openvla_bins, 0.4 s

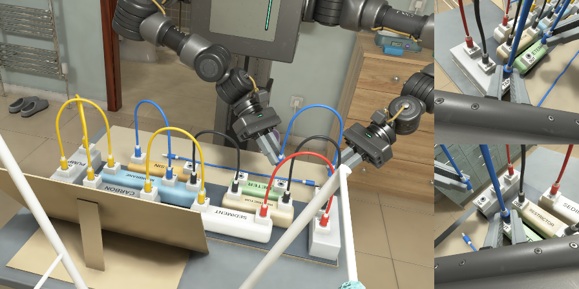R 143 32 928, 47 86 -20, -76 29 -58, 14. L 276 59 911, -79 61 -3, -42 -51 75, 13. Base. Camera 648, 9 -85 -53

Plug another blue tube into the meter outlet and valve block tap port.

134 140 127 115 139 123 0 123 138 128 121 116 135 1 128 128 128
